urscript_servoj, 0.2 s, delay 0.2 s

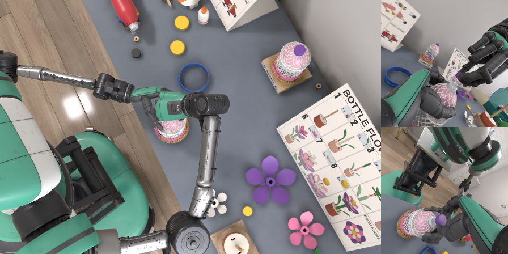R joints 80 28 -57 88 112 -102 -94, 454 -33 203, 10 23 -97, -89 45 1, 24, tips 15 28 124, 24 67 125, 6 66 125, -10 43 56, -22 42 51. L joints 14 37 -37 121 36 -13 74, 454 -33 129, 9 -98 -18, -99 -7 -10, 64, tips 16 -5 125, 21 -81 125, 4 -86 125, -13 -92 121, -28 -86 109. Torso joints 205. Base. Camera 360 -287 1370, 10 16 -98, 84 -54 0
servoj([1.3995, 0.4905, -1.0022, 1.5365, 1.9462, -1.7813, -1.6470]) # right
rq_move(192) # right
set_thumb([0.015, 0.028, 0.124]) # right
set_index([0.024, 0.067, 0.125]) # right
set_middle([0.006, 0.066, 0.125]) # right
set_ring([-0.010, 0.043, 0.056]) # right
set_little([-0.022, 0.042, 0.051]) # right
servoj([0.2366, 0.6446, -0.6478, 2.1087, 0.6349, -0.2247, 1.2977]) # left
rq_move(86) # left
set_thumb([0.016, -0.005, 0.125]) # left
set_index([0.021, -0.081, 0.125]) # left
set_middle([0.004, -0.086, 0.125]) # left
set_ring([-0.013, -0.092, 0.121]) # left
set_little([-0.028, -0.086, 0.109]) # left
set_torso([0.205])
set_base([0.000, 0.000, 0.0000])

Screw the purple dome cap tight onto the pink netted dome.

servoj([1.3839, 0.4962, -1.0062, 1.5416, 1.9358, -1.7730, -1.6580]) # right
rq_move(231) # right
set_thumb([0.017, 0.047, 0.118]) # right
set_index([0.022, 0.056, 0.122]) # right
set_middle([0.006, 0.058, 0.122]) # right
set_ring([-0.011, 0.043, 0.056]) # right
servoj([0.2367, 0.6440, -0.6477, 2.1084, 0.6360, -0.2261, 1.2988]) # left
rq_move(128) # left
set_thumb([0.016, -0.026, 0.124]) # left
set_index([0.021, -0.073, 0.125]) # left
set_middle([0.004, -0.078, 0.125]) # left
set_ring([-0.012, -0.087, 0.121]) # left
set_little([-0.028, -0.083, 0.110]) # left
set_base([0.000, 0.000, -0.0003])
